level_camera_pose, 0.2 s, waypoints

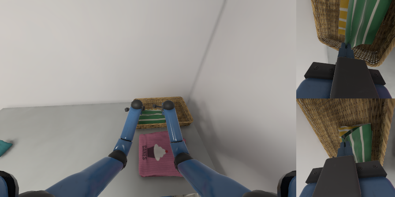R 133 656 565, 0 85 53, -1 53 -84, 4. L -71 652 568, 1 85 53, -1 53 -85, 4. Base. Head 0 42. Camera 1601, 0 67 74, 100 0 0
R533664391500585553499553416004 L482663392501585553499553415004 B500500500 E500500

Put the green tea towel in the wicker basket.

R533667394500584554499554416005 L482666395501584554499554416000 E500501
